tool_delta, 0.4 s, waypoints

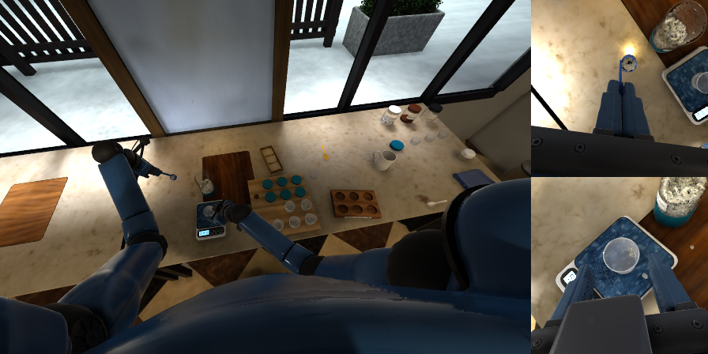R -236 816 340, -65 68 33, 44 -1 90, 66. L -453 663 451, 11 94 32, 81 10 -57, 6. Base. Head -10 57. Camera 923, 0 84 54, 100 0 0

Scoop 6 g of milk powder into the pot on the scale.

R510499477515481481500 L551549513500500500494 B500500500 E500500
